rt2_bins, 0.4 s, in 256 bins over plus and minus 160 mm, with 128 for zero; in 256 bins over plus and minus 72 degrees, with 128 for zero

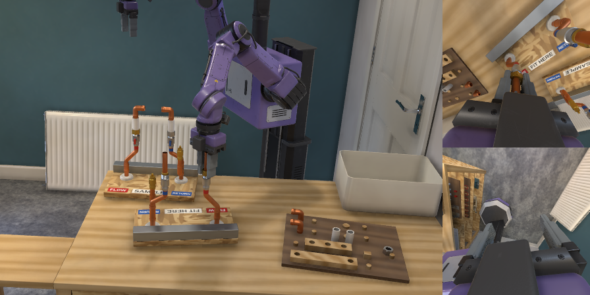R 420 -410 422, 0 0 -100, 0 -100 0, 94. L 490 473 207, 0 0 -100, 34 -94 0, 24. Base. Camera 1100 1670 878, -44 -80 -41, -89 46 4

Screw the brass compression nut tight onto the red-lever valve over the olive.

0 128 128 128 128 128 128 0 128 128 128 129 128 42 255 128 128 128
